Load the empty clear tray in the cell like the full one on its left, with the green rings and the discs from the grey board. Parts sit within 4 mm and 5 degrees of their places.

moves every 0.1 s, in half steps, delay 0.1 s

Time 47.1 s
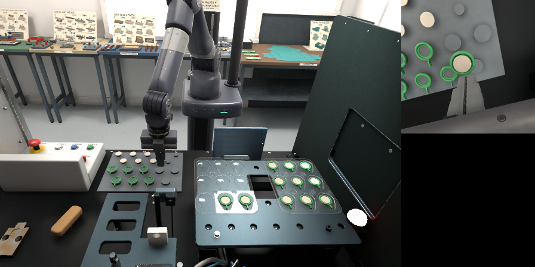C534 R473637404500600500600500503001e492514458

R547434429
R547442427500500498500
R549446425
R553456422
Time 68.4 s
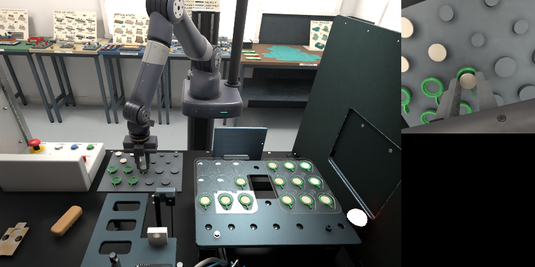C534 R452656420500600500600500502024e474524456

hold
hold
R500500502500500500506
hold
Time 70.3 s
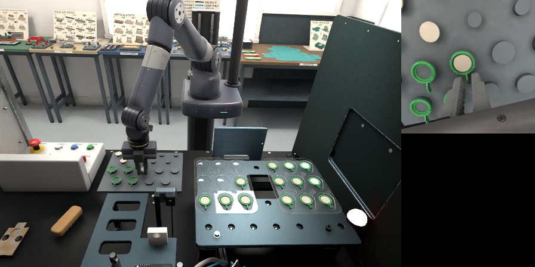C534 R453656413500600500600500507009e475527454

hold
hold
hold
hold
R504476500
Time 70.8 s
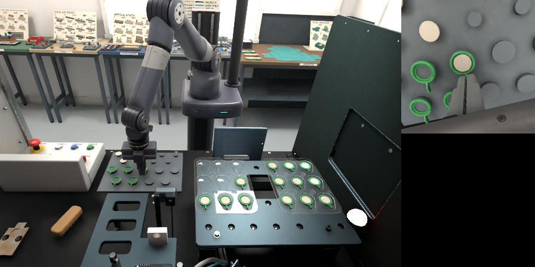C534 R453657413500600500600500507001e475527453

R510450495
R525424486
R543414477500502498500
R560414466
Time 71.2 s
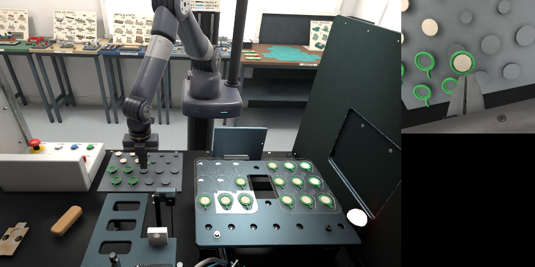C534 R456645411500600500600500507001e479521457

R571424457500502500500
R577432453
R579434451
R583440450500502498500
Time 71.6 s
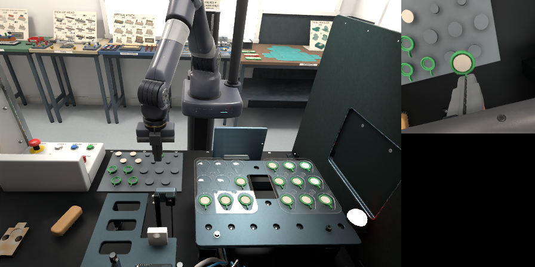C534 R474627400500600500600500505001e493512460

R585446448
R589456446
R590468444500502500500
R594484442
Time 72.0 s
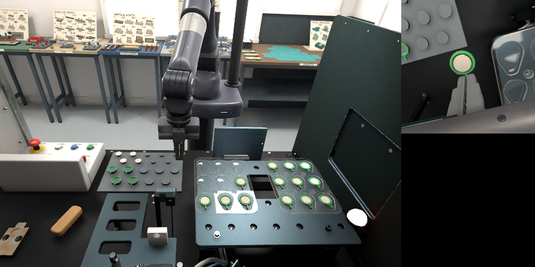C534 R490618389500600500600500504001e500512459

R594494442500502498500
R594502442
R590504444
R573506455
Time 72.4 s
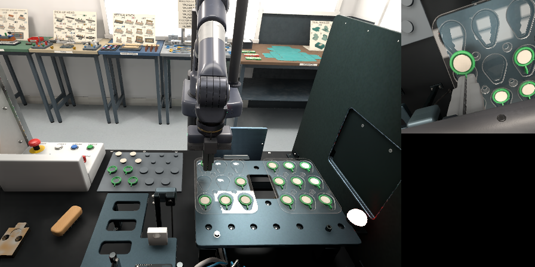C534 R513618374500600500600500503001e512520450

R552504468
R525500486
R508498497
hold
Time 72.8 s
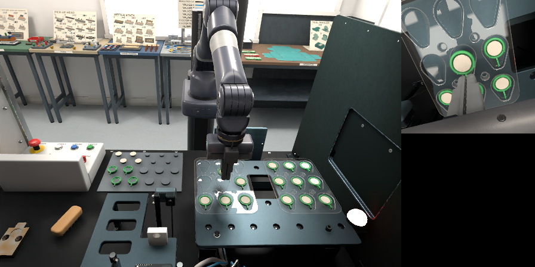C534 R520618370500600500600500503001e515524447

hold
hold
R498514500
R498530500
R498534500500502502500
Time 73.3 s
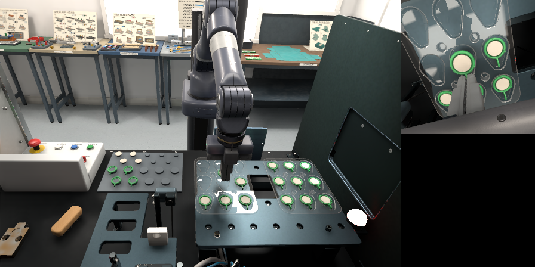C534 R520622370501600500600499503001e515526446

R498528502
R498520502
R498510502
hold
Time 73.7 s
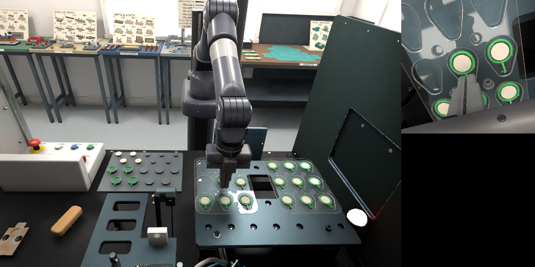C534 R520626369500600500600500502001e516527444

R500500502
hold
hold
R498498502500500498512
R498496502
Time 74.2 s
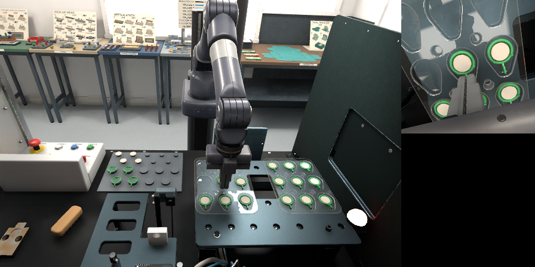C534 R520627369500600500600500502006e516528444

hold
hold
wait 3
R493482509500498500522
R481468517
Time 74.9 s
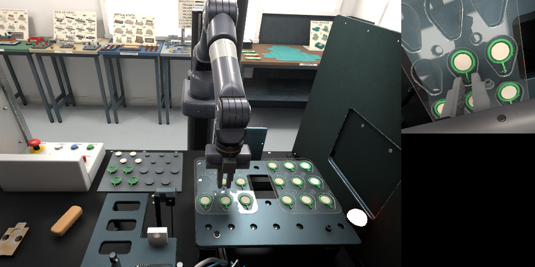C534 R519625370500600500600500502016e515527445

R456466537
R433476555
R420484565
R420494565
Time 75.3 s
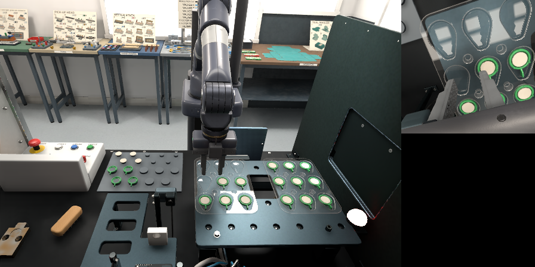C534 R507620380501600500600499503035e509517453

R418502568
R418508568
R420512567
R420518565
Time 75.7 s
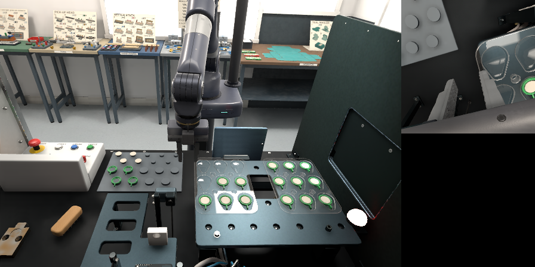C534 R490622394501600500600499503035e501510460

R422526563
R422534563
R426538563500500502500
R426542563
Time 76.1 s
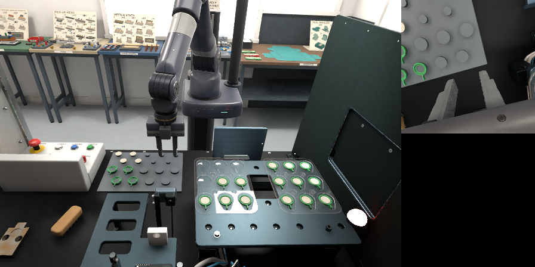C534 R475627406501600500600499503035e494509463

R426542561
R426542561
R428542561
R428544559
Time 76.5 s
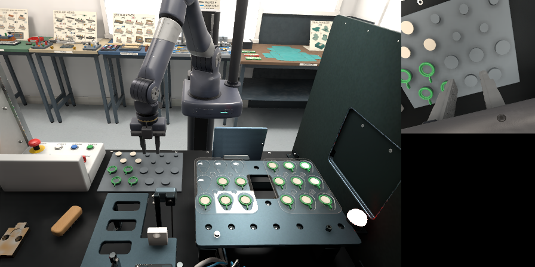C534 R459637420501600500600499503035e485511465

R431552555
R441558550
R462554535
R481542517
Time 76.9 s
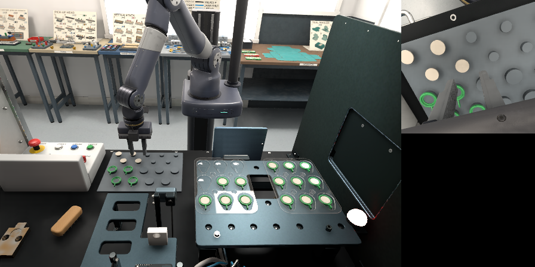C534 R445650431501600500600499503035e471518465

R492524507
R498508502
hold
hold
hold
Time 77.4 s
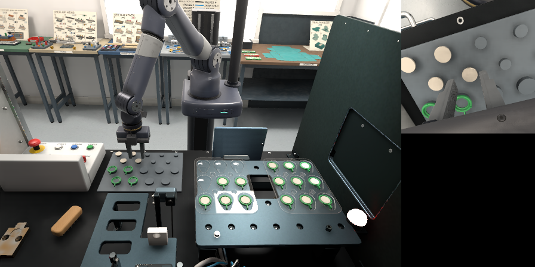C534 R444653432500600500600500503035e469520464

hold
R502498500
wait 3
R502512502
R502524502500502500500
R502524502
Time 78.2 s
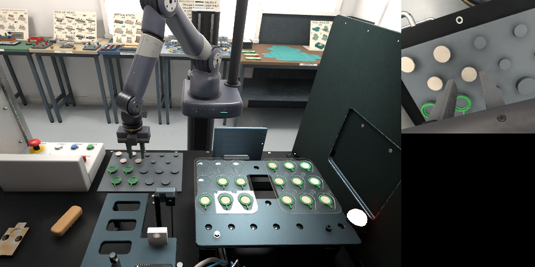C534 R445654432500600500600500503035e469521463

R502516502
hold
hold
R500500500500500500487
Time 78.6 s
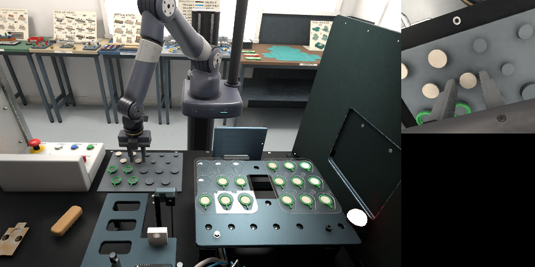C534 R445658432500600500600500502035e468523462

hold
hold
R500498502
hold
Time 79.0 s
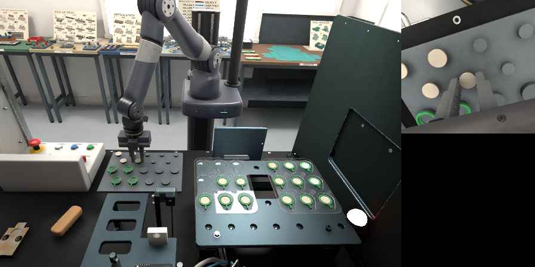C534 R445658432500600500600500502024e468523462

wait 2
R501486492
R501472478
R503472450
R503480424
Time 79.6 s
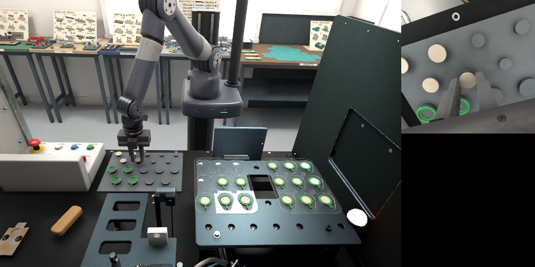C534 R445655430500600500600500502024e469522462

R504492410
R502498412
R503500430
R503500452
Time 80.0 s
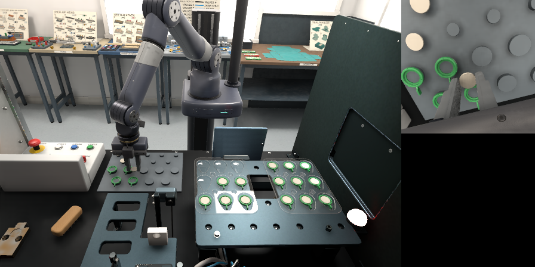C534 R445653410500600501600500502024e473528454

R500500476
hold
hold
hold
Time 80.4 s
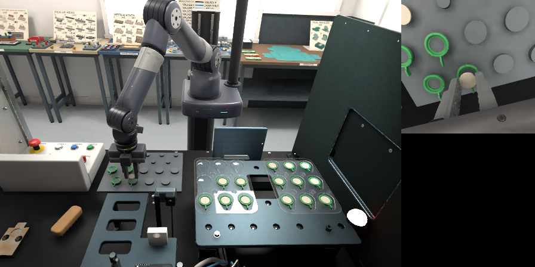C534 R445653405500600500600500502024e473530452

hold
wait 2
R500498504
hold
R500498502
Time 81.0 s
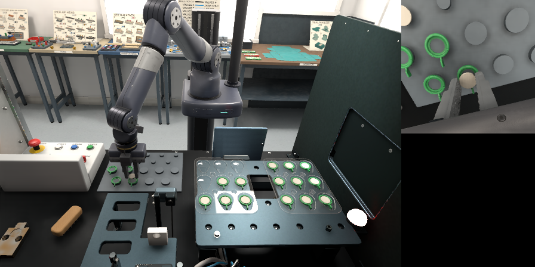C534 R445653405500600500600500502024e473530453

hold
R500500500
R500508500
R500518500
R500518500
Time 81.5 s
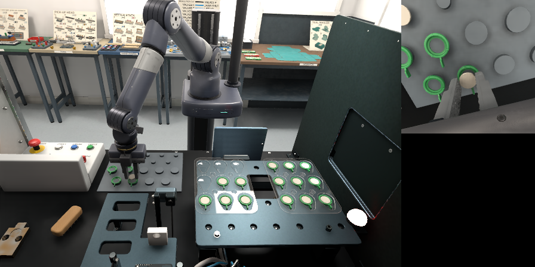C534 R445655405500600500600500502024e472531452

R500512502
hold
hold
hold
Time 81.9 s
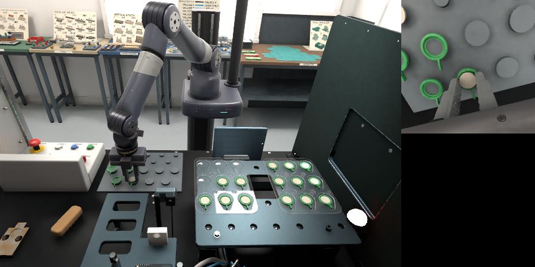C534 R445657405500600500600500502024e472532451

hold
R502498500
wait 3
R500498502498500502506
hold
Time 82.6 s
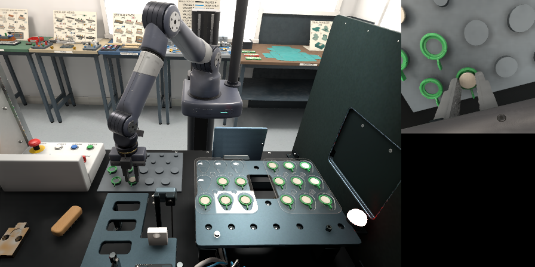C534 R445657405500600500600500502027e472532451

R500498502500500500500
hold
hold
hold
R502498494500498500496
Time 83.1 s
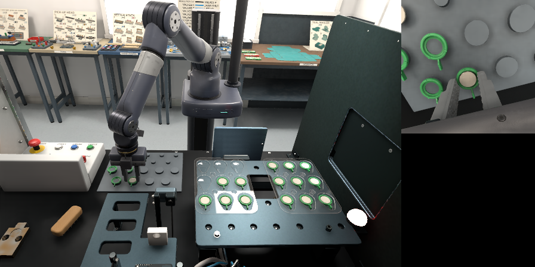C534 R445657405500600500600500502030e472532451

R501496484500498500487
R502498476
R502500474500500500496
R501500480
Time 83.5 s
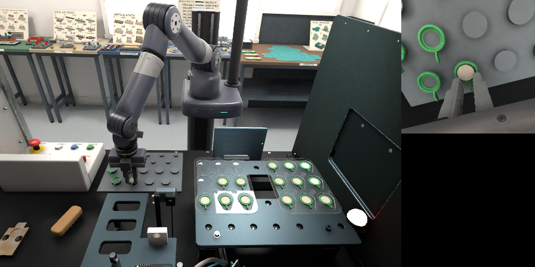C534 R445656401500600500600500503013e473534449

R501500490
hold
R500498500
R500498500500500500487
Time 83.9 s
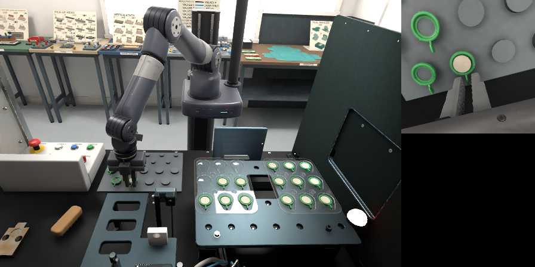C534 R445657399500600500600500503013e473535449

hold
hold
hold
hold
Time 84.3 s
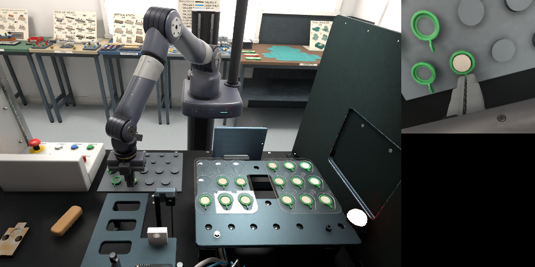C534 R445657398500600500600500503001e473535448

hold
R504476502
R510450499
R527426490
R547418481
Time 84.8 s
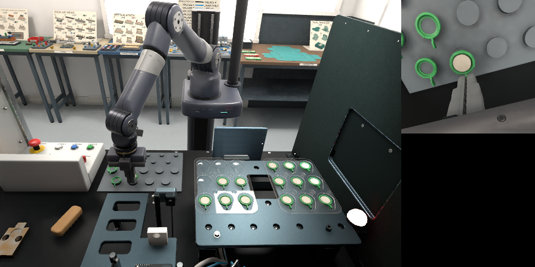C534 R448648397500600500600500503001e476529451

R566420472
R580428465
R584438462
R588440462
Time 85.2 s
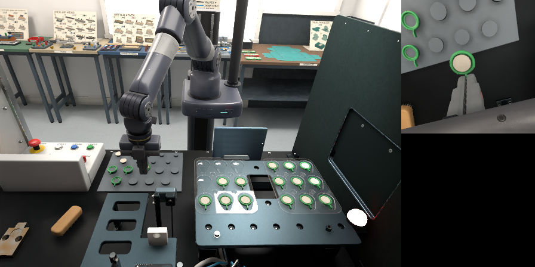C534 R464632390499600500600501503001e487521453

R588442462
R590446462
R593454458
R593466458
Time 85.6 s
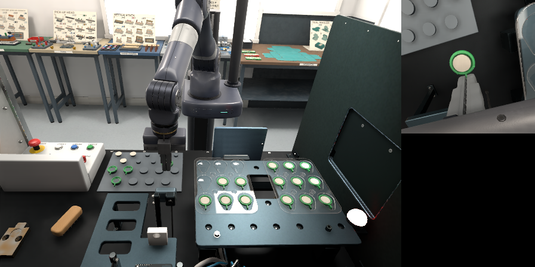C534 R481622382499600500600501503001e496519453

R597478457
R596490460
R578498467
R555504476
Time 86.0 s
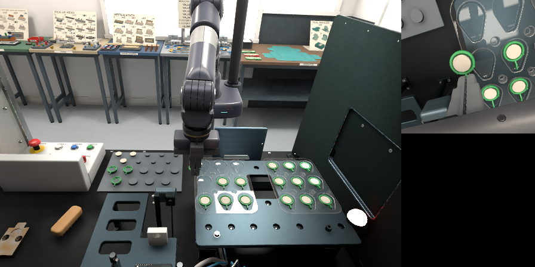C534 R503618371499600500600501503001e508523448

R527502488
hold
R498498502498500498500
R498498502
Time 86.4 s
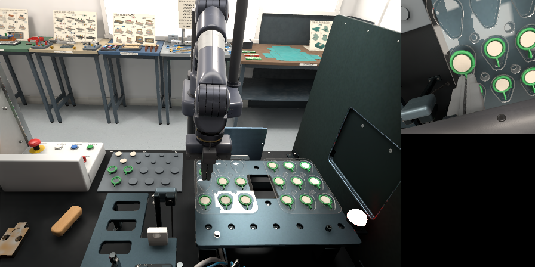C534 R507619370499600500600501503001e509524446

hold
R500502502
R498514502500502500500
R498528500
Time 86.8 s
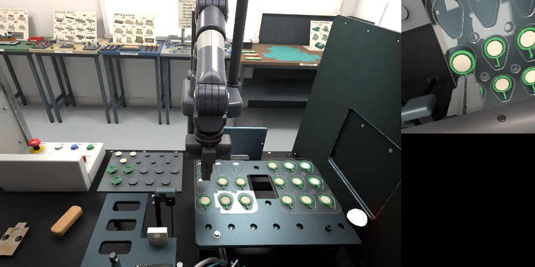C534 R507619370500600499600500503001e509524447

R498532500
R498528500
R498518502
R498510502
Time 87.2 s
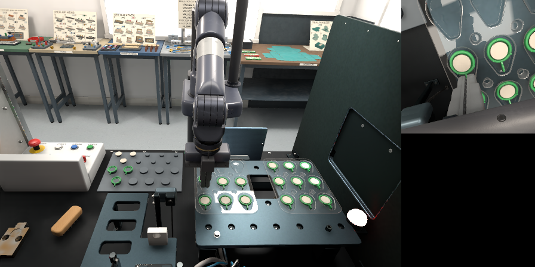C534 R506626369500600500600500502001e509527444

hold
R500500502
hold
hold
R500498502500500500512
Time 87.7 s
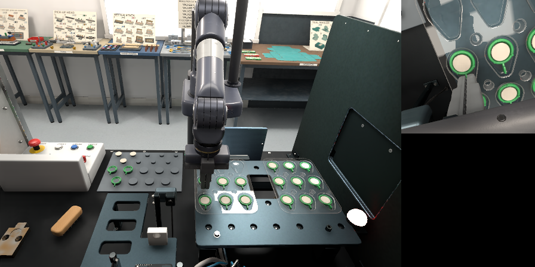C534 R506627369500600500600500502001e509528444

R498496502
hold
hold
hold
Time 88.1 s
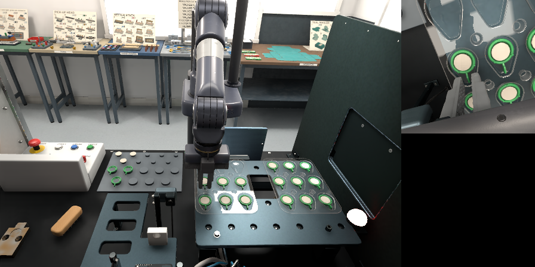C534 R506627369500600500600500502013e509527444

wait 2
R495482508500500500522
R485466519
R462464539
R442474560
R431490573
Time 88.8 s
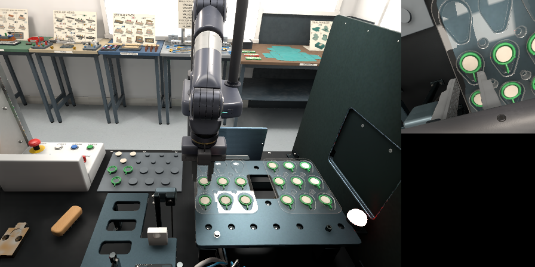C534 R501621375500600500600500502035e505519451

R427504577
R427514577
R427518577
R427524577
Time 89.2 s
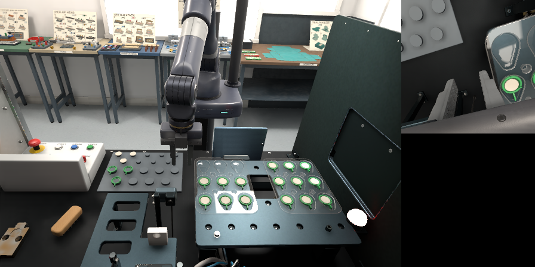C534 R486622391500600499600500502035e498512459

R429530575
R429532575
R429532575
R429534575
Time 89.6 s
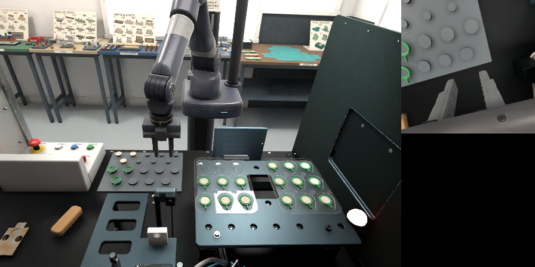C534 R470629408500600500600500502035e490510464

R429534573
R431534573
R431534573
R431534573
